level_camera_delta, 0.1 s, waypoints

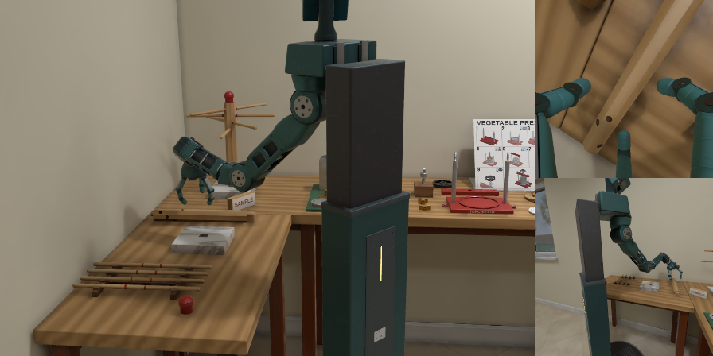R -266 684 2238, 4 97 24, -16 24 -96, 87, tips 0 -52 153, 45 26 152, -45 26 152. Base. Camera 778, -1 27 96, 100 3 0

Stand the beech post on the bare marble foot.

R500526500500501501501t500500500i500500499m500500499 B501500500
